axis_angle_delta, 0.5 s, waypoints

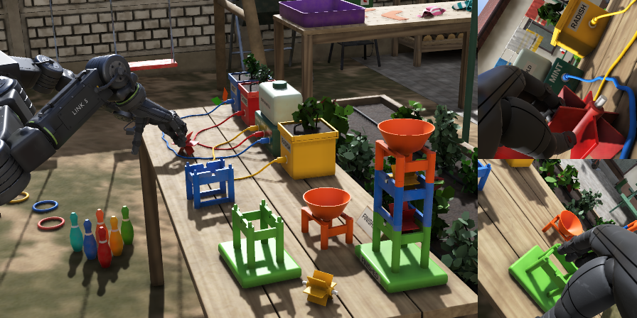R 326 -416 305, 0 0 -100, 100 0 0, 81, tips 13 -10 103, 18 89 104, 3 90 105, -11 90 102, -24 88 86. L 708 283 61, 58 -14 -80, -53 68 -51, 11, tips 13 -26 104, 20 -51 105, 5 -50 105, -8 -34 55, -18 -33 50. Base. Camera -228 -1734 795, 47 81 -35, 86 -51 -4

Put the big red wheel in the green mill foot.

right position: 0.0 0.0 0.0
left position: -0.2 -0.1 1.3; rotation: 0.89 0.46 0.00 0.6; gripper: 0.1; thumb: -0.1 -0.8 0.0; index: 0.0 0.9 0.0; middle: 0.0 0.8 0.0; ring: 0.0 0.0 0.0; little: 0.0 0.1 0.1
